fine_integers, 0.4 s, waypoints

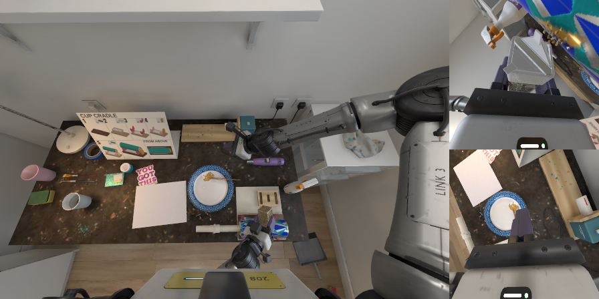R 444 -16 302, 18 69 -70, 97 -25 0, 0. L 172 -170 188, 69 -58 -44, 23 75 -63, 45. Base. Head 0 69. Camera 216 0 865, 36 0 -93, 0 -100 0
44382,-1612,30231,-20000,-15562,-8360,0,17179,-17010,18823,-765,21508,-9011,4460,0,0,0,2,11990

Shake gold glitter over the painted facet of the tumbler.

44381,-1616,30228,-20003,-15562,-8364,0,16799,-17269,19278,-170,20328,-8572,3479,-1,2,-1,-4,11990
